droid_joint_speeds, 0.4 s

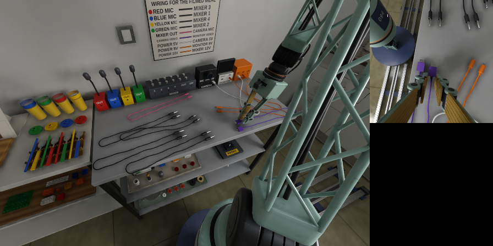R joints 45 27 126 18 40 -149, 450 -321 43, 1 27 -96, 100 -2 0, 21. Torso joints 29. Base. Head -22 47. Camera 53 181 607, 63 -25 -74, -37 -93 0

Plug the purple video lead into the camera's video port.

[-0.04, -0.17, -0.08, 0.13, 0.10, 0.60, 1.00, 0.000, 0.000, 0.000, 0.000, 0.00, 0.00]
